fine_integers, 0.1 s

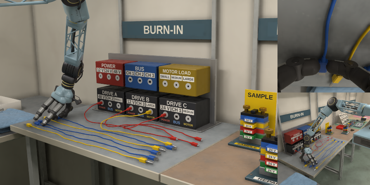R 644 340 856, -20 32 -92, -94 -33 9, 8, tips 0 -18 157, 30 123 159, 0 14 159, -30 117 163. Camera -127 -1266 1330, 62 76 -20, 77 -63 -3
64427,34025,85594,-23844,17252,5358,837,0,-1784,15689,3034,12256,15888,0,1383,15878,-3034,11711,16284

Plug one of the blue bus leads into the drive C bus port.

64370,34064,85410,-23825,17233,5367,0,0,-63,14698,3034,11522,16414,0,-1423,14072,-3034,10903,16841
